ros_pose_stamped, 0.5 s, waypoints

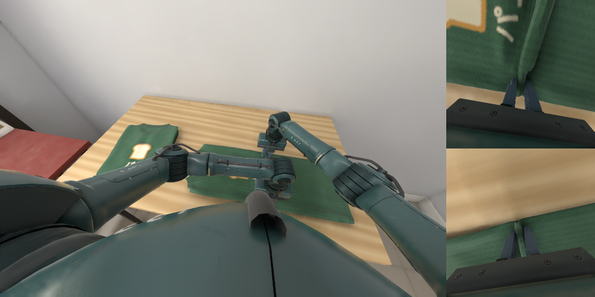R 567 -95 17, 0 1 -100, 1 -100 -1, 16. L 349 -97 16, 0 0 -100, 1 -100 0, 16. Base. Head 12 50. Camera 103 16 578, 63 13 -76, 21 -98 0
right_pose: {position: {x: 0.5666, y: -0.0947, z: 0.0167}, orientation: {x: -1.000, y: -0.004, z: -0.002, w: 0.005}}
right_gripper: {position: 0.0163}
left_pose: {position: {x: 0.3489, y: -0.0969, z: 0.0161}, orientation: {x: -1.000, y: -0.006, z: 0.002, w: 0.002}}
left_gripper: {position: 0.0160}
base: {forward: 0.0000, left: 0.0000, turn_left: 0.000}
head: {pan: 0.210, tilt: 0.872}

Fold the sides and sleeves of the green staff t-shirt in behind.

right_pose: {position: {x: 0.5657, y: -0.0949, z: 0.0107}, orientation: {x: -1.000, y: -0.004, z: -0.001, w: 0.005}}
right_gripper: {position: 0.0113}
left_pose: {position: {x: 0.3487, y: -0.0960, z: 0.0111}, orientation: {x: -1.000, y: -0.006, z: 0.001, w: 0.003}}
left_gripper: {position: 0.0110}
head: {pan: 0.208, tilt: 0.869}
